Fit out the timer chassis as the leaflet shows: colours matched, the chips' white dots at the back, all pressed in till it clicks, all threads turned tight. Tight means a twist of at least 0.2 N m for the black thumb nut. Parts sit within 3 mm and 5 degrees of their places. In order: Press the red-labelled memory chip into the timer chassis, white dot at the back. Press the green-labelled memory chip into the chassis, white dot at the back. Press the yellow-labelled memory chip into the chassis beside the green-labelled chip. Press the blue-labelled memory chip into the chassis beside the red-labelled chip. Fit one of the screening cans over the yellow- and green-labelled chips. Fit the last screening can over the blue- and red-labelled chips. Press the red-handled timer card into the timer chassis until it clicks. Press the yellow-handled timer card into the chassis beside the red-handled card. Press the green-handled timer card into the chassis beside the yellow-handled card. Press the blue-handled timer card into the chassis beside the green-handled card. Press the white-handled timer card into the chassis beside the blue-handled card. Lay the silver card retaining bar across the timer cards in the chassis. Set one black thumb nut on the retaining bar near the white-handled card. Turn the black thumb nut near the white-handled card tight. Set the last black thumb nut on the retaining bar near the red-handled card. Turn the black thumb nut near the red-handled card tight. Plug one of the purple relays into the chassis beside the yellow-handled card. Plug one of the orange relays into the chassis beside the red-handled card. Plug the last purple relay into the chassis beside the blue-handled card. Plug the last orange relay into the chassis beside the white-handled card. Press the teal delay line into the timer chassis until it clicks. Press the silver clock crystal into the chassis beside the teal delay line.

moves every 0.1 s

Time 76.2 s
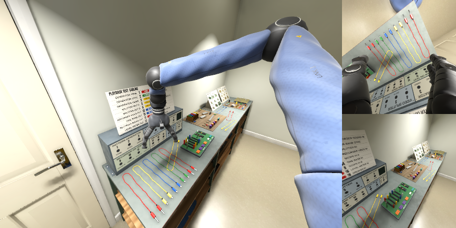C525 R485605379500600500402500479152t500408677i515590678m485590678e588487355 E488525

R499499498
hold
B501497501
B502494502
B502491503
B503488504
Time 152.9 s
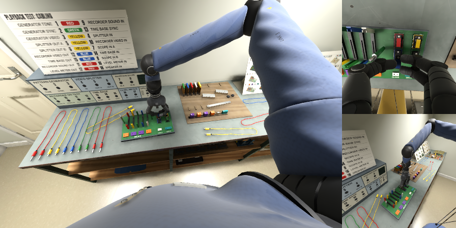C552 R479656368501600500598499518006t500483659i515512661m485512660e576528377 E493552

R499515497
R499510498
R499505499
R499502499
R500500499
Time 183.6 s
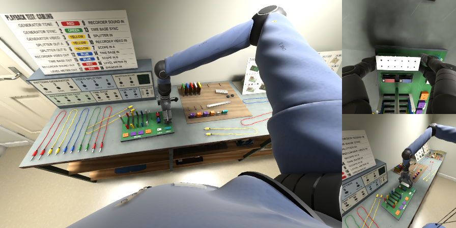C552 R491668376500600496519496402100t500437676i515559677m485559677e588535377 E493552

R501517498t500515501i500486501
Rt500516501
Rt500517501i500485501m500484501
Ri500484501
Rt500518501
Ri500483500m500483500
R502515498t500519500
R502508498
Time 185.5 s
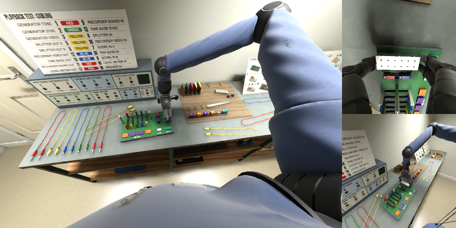C552 R492664375500600496518496402099t500436676i515558678m485558678e589533375 E493552

hold
Rt500522499
Ri500484499
hold
Rt500520500i500485500m500485500
hold
R498498498
R498498498500499499500
R498499499
hold
R499501499
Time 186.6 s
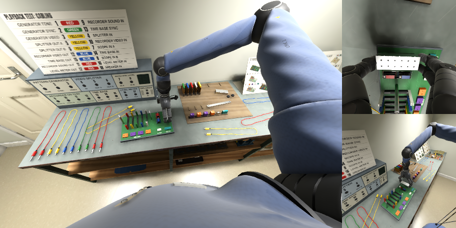C552 R491664375501600495519495402099t500436676i515558678m485558678e588532376 E493552

R500503499
R500505499
R499507499
R499507499t500521499i500484499m500484499e499504501
R499507499
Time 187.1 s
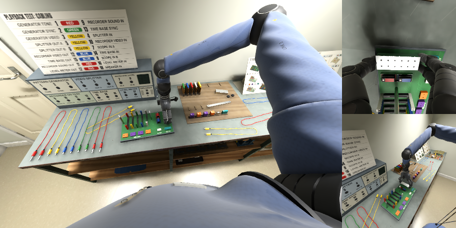C552 R491668375501600495519495402099t500436676i515558678m485558678e587534376 E493552

R499506499
R499507499
R500509499t500520500i500485499
R500512499t500518500i500485500m500485500
R500514498i500485500
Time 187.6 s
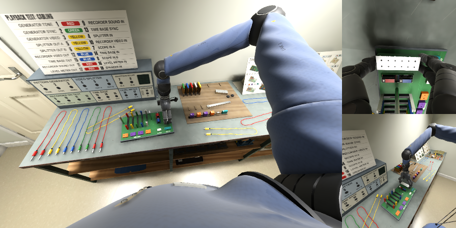C552 R491669376501600496519496402099t500437676i515558677m485559677e587535377 E493552

R500515498t500517500i500486500m500485500
R500517498
Rt500516501
hold
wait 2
R502508498t500517501i500484501
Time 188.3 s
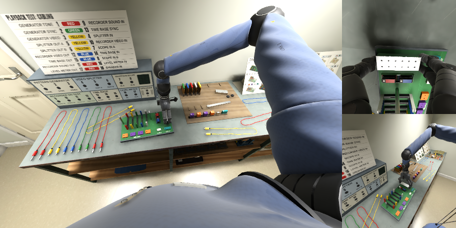C552 R490669376501600496520495402100t500437676i515559677m485559677e587536378 E493552

R502500498
R502493498
R501487498t500520500i500483500m500482500
R500487498t500522500i500482500m500482500
R499491497i500483499
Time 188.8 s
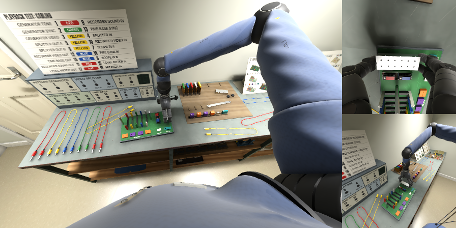C552 R491665375501600496519496402099t500436676i515558678m485558678e588533376 E493552

R499496498t500521500m500483500
hold
Rt500520500i500485500m500485500
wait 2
Rt500519500i500486500m500486500
hold
Rt500520500m500485500
Ri500485499
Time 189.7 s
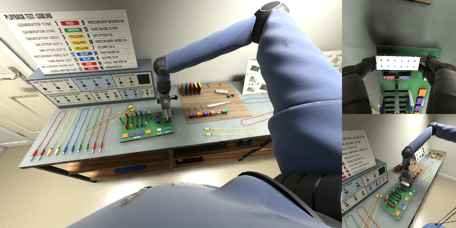C552 R491664375501600495519495402099t500436677i515558678m485558678e588533376 E493552

hold
Rt500521499m500484499
R499501499
R498503499t500520499
R498505499t500520500m500485500e497503501
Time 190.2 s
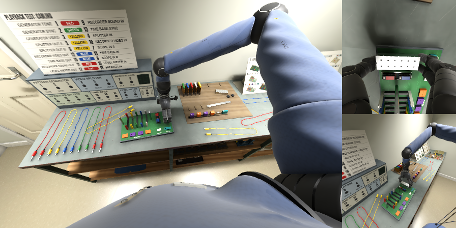C552 R491665375501600495519495402099t500436676i515558678m485558678e588533376 E493552

R498504499
R499503499500500500500
R499502499t500519500i500486500m500486500
hold
R499500499t500514500i500490500m500489500
Rt500505500i500496500m500496500
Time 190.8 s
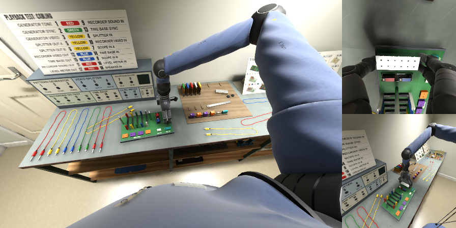C552 R491668375501600495519495402100t500436676i515558678m485558678e587534376 E493552

Rt500499500i500501500m500501500
Rt500498500i500502500m500502500
Rt500497500i500503500m500503500
Rt500496500i500504500m500504500
Rt500497500i500506500m500505500
Rt500500501m500504500
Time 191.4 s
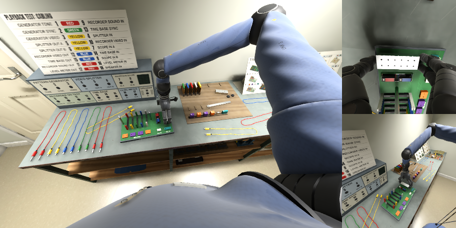C552 R491668375501600495519495402110t500431676i515563678m485563678e587534376 E493552

Rt500502500
Ri500501500
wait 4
R499498499502500500500
R499497499503500501500
R499496498503499501500
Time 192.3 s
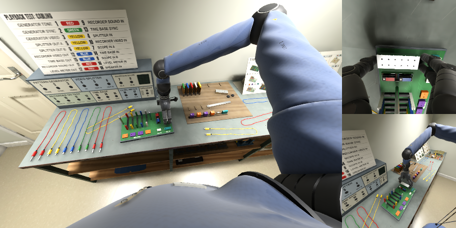C552 R491667375500600498519498402110t500433676i515566678m485565678e587534376 E493552

hold
R499498499502500500500
hold
hold
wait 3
Rt500509500i500492500m500492500
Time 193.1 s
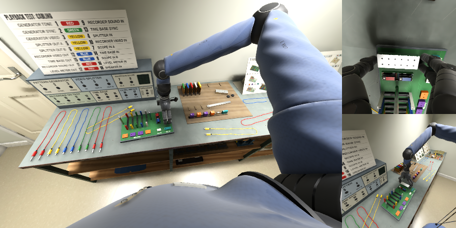C552 R490667375500600500520500402110t500433676i515565678m485565678e587533376 E493552

Rt500512500i500488500m500488500
Rt500511500i500489500m500489500
Rt500509501i500495501m500494501
Rt500525499i500483500m500482500
Rt500541495i500470498m500470498
Rt500542494i500469497m500468497
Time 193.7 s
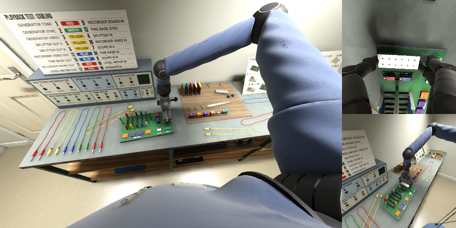C552 R490667375500600500520500402098t500438677i515559678m485559678e587533376 E493552

Rt500545492i500466496m500465496
hold
Rm500465495
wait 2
R499501498
R499503498
R499505498
R500507498
R500509498
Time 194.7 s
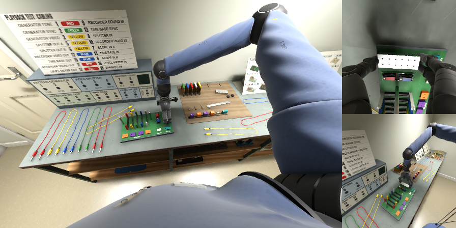C552 R490667375500600500520500402098t500439676i515559678m485559678e587534376 E493552

R500511499
R500512499
R500512498
hold
hold
R500507498t500523499i500482500m500482500
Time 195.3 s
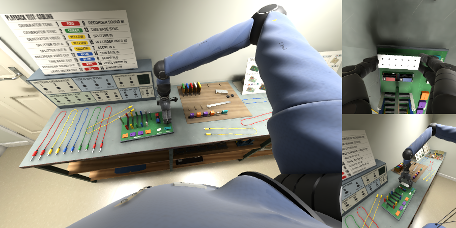C552 R490667376500600500520500402098t500439676i515559678m485559677e587534377 E493552

R500503497t500500501i500500501m500500501
R500501497t500499500i500501500m500501500
R500500498t500498500i500502500m500502500
R499498498t500498500i500503500m500503500
R499495498t500494500i500507500m500507500
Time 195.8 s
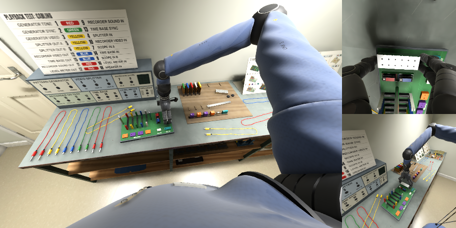C552 R490667375500600500520500402106t500434676i515563678m485563678e588534376 E493552

R499490498i500505500m500505500
R500485500t500497500i500502500
R505480503t500497500i500503500m500503500e509486496
R513476507500501500500t500498500m500503500e516483493
R525478514500505500500e529486490
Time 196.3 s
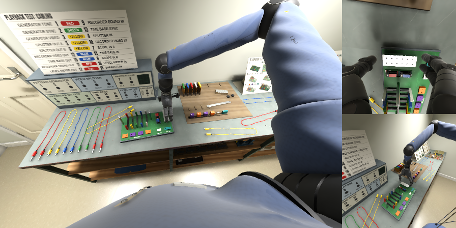C552 R494658377500600500519500402117t500429676i515569678m485569678e591528374 E493552

R537482520500509500500e539492487
R548488527500517500500i500501500e547497484
R554492531500524500500e549502482
R555496532500527500500e549505481
R555497532500529499500e545505481
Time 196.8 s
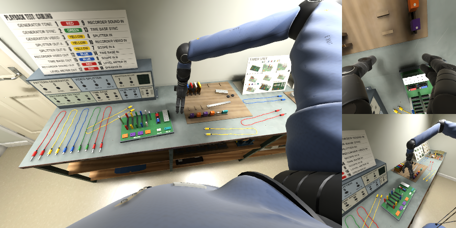C552 R520654392499600500482500402118t500429676i515569678m485569678e614526366 E493552

R555497531500530499500e541507481
R556497531500530499500e538508481
R557498532500529499500e535507481
R556498532501529499500e531507482
R555497532501529499500e528508483
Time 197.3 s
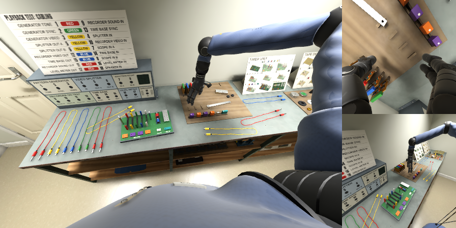C552 R550654410499600499433499425118t500429676i515569678m485569678e634529355 E493552

R555497531501529499500e525508484
R555498531501529499500e521508486
R555497531501529499500e516508489
R555497532500529499500e513507491
R556497532500529499500e512509492
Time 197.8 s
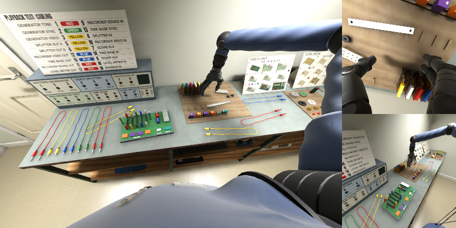C552 R579653427499600499405499470118t500429676i515569678m485569678e644532348 E493552

R554497531501528499500e508508495
R553498530501528499500e505507497
R549500529501523499500
R543502526501517499500
R536506521501511499500
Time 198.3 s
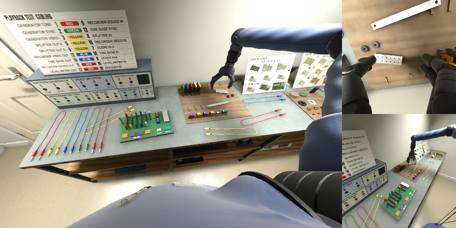C552 R605654442499600499401499511118t500429676i515569678m485569678e647536346 E493552

R529510516501506499500
R519513511
R510514506501501499500
R504512502
R501508500
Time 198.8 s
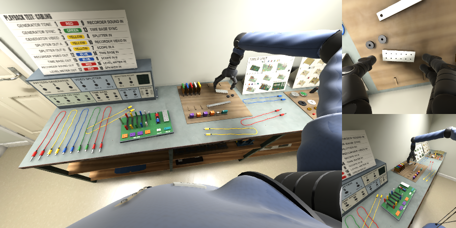C552 R613661447500600499401500515118t500429676i515569678m485569678e646540348 E493552

R499504499
R499502499
R499500499
hold
hold
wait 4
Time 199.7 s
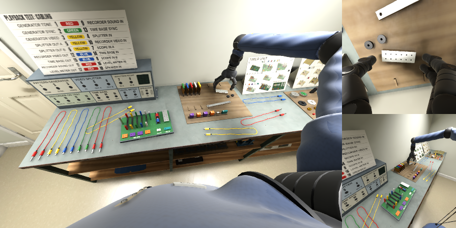C552 R613663447500600500401500515118t500429676i515569678m485569678e646542348 E493552

R500505498e495502504
R500512498500499500500e496506504
R499516498
R499515499
R499513499
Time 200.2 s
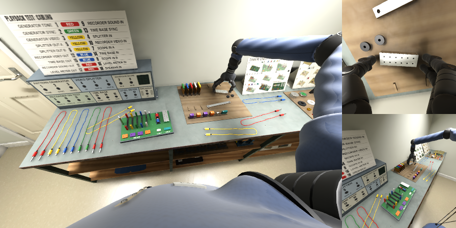C552 R613670447500600499401500514118t500429676i515569678m485569678e645544349 E493552

R500507499
R499502499
hold
hold
Rt500505500i500496500m500495500
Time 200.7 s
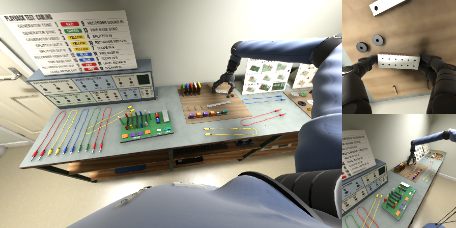C552 R613672447500600500401500514118t500429676i515569678m485569678e645546349 E493552

Rt500513500i500489500m500488500
Ri500489500m500487500
Rt500508500i500489500m500489500
Rt500502501i500496500m500495500
Rt500519500i500485500m500483500
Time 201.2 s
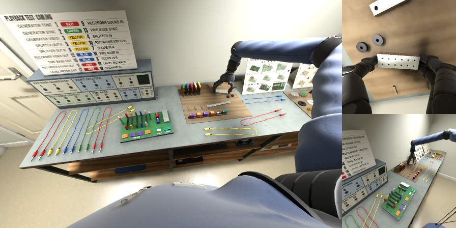C552 R613672447500600500401500514101t500436677i515560678m485560678e645546349 E493552

Rt500536496i500474498m500472498
Rt500541494i500470497m500468497
Rt500545492i500465495m500463495
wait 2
R499492498
R497485497
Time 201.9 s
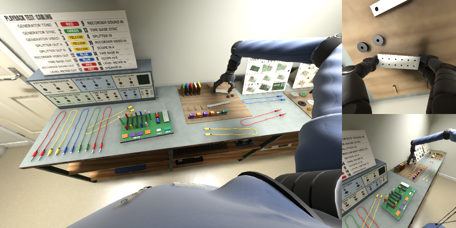C552 R613671446500600500401500514098t500439676i515559678m485559678e645545349 E493552

R489478493500499500500
R478476488500497500500
R465478481500493500500e500490499
R454482475500489500500e498488500
R447487471500483500500
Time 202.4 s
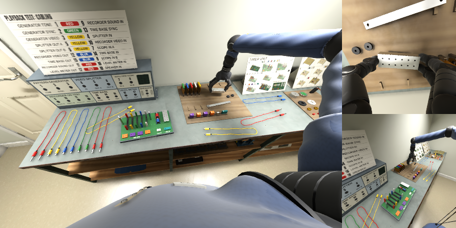C552 R597660438500600501400500502098t500439676i515559678m485559678e647539347 E493552

R444490470499478500500
R442493469499475500500
R442494469499474500500e485493511
R442494468499473501500e483492512
R442493469499473501500e483493512
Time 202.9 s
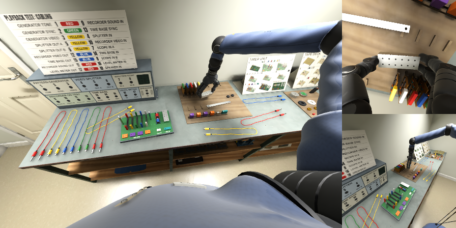C552 R568657422500600500410501457098t500439676i515559678m485559678e642534350 E493552

R442494468499474501500e480496514
R442494469499474500500e476494516
R442494469499474500500e473493517
R443493469499474501500e473494516
R443493469500474501500e469495517
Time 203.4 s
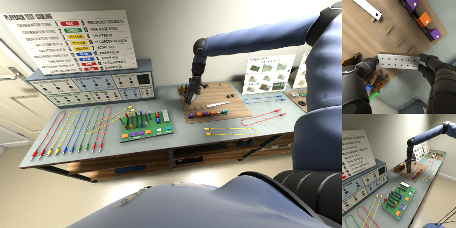C552 R541655408500600500436500423098t500439676i515559678m485559678e629529358 E493552

R443494469500474500500e466494518
R443494469499474500500e464494518
R442493469499474501500e462495517
R442493469499474501500e458496517
R442494468500474500500e455496517
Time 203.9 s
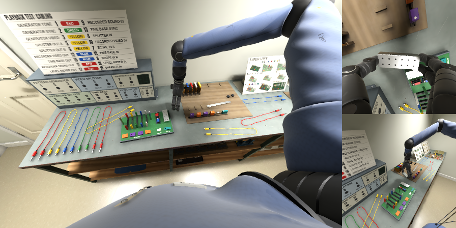C552 R509652391500600500483500401098t500439676i515559678m485559678e609525368 E493552

R443495469500475500500e455494515
R445496470499477501500e454496513
R449497472499481501500
R456500475500486500500
R463506479500491500500
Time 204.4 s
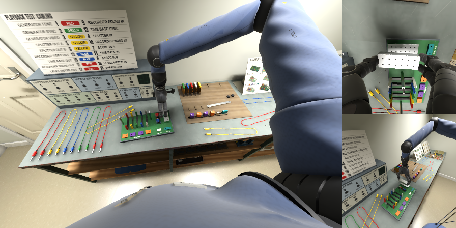C552 R483652377501600500517500402098t500439676i515559678m485559678e584523375 E493552

R469509483
R479512489500498501500
R488514493
R494513496e494508502
R497509498e496505501
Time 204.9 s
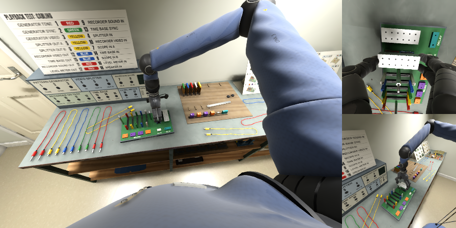C552 R475658372500600500520500402098t500439676i515559678m485559678e574527377 E493552

R499504499e500505501
R500502499
hold
R500500499
hold
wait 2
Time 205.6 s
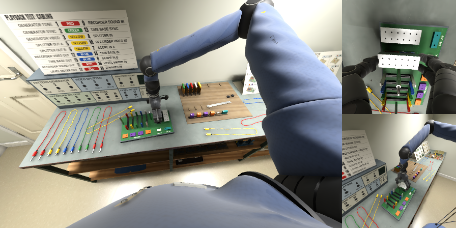C552 R476660372500600500520500402098t500439676i515559678m485559678e574529378 E493552

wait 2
R500501499
R500503498
R500504498501500500500
R500504498
R500504498
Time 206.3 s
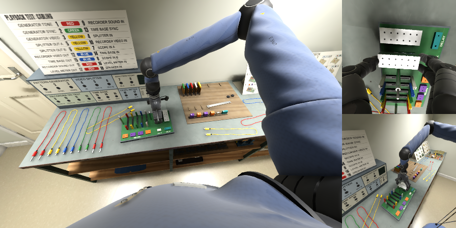C552 R476662372500600501520501402098t500439676i515559678m485559678e574530378 E493552

R499505498
R499505499
R499506499
R499506499
R499507499
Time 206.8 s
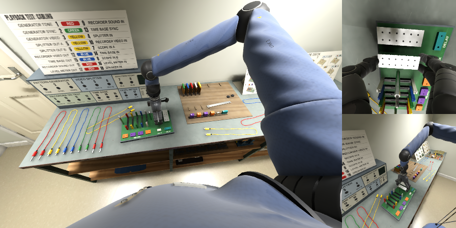C552 R476666372500600501520501402098t500439676i515559678m485559678e573533378 E493552

R499506499
R499506499
R499506499
R499508499
R500510499
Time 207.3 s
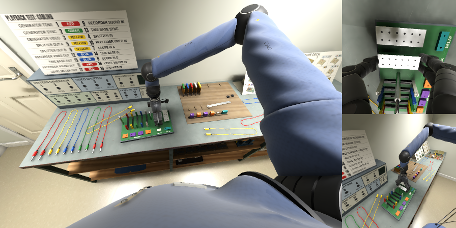C552 R476668373499600501520501402098t500439676i515559678m485559678e573535379 E493552

R500512499
R500513499
R500513499
hold
R500513498
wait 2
R500508499t500522499i500481500m500481500
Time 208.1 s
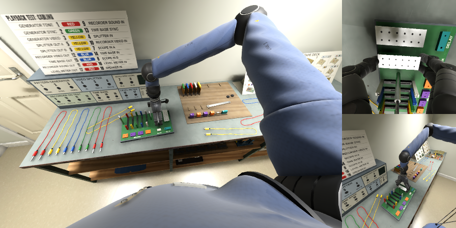C552 R476668373499600501520501402098t500439676i515560677m485559677e573535380 E493552

R500503498t500501500i500500501m500500501
R500501498t500499500i500501500m500501500
R500500498t500498500i500502500m500502500
R499498498t500497500i500503500m500503500
R499496498t500493500i500506500m500506500e497495499
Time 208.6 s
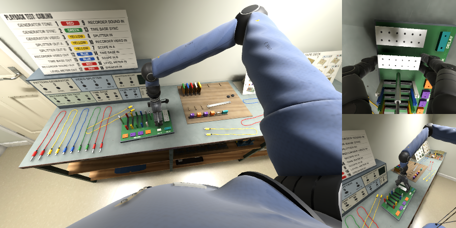C552 R476668372500600501520501402104t500436676i515563678m485563677e573535378 E493552

R499491498e500493499
R500485499t500507501i500494500m500494500
R503479504t500517501i500487501m500487501
R508475510500502499500t500515501i500487501m500487501
R517474520500507499500t500507500i500487500m500487500
